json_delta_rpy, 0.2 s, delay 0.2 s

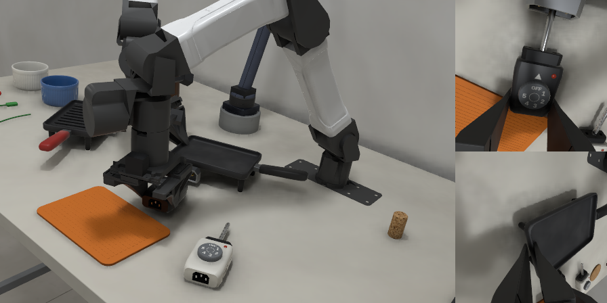R 246 46 44, -12 53 -84, -28 79 54, 11. L 407 156 24, -1 3 -100, -35 94 3, 54. Camera 912 666 458, -72 -55 -42, -64 76 12

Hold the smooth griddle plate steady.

{"right": {"grip": 0.11}, "left": {"grip": 0.59}}
